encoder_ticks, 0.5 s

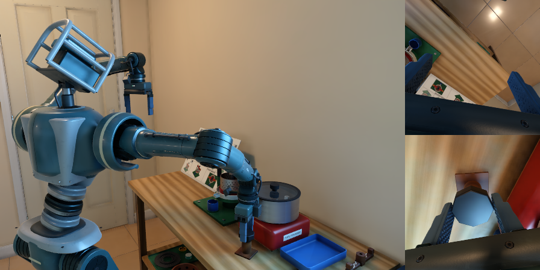R joints 49 99 -81 104 89 -58 95, 284 -529 75, 0 1 -100, 100 3 0, 54. L joints 128 12 -88 89 -52 99 -99, 352 -15 462, 0 0 -100, 0 100 0, 110. Torso joints 423. Base. Camera -626 -888 640, 84 49 -22, 50 -87 -2
2610,3177,1127,3237,3056,1382,3124,54,3507,2183,1046,3062,1453,3179,923,110,423,0,0,2048

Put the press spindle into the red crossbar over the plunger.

2696,3216,1176,3293,3076,1252,3111,44,3505,2184,1045,3064,1451,3177,923,110,425,0,0,2048
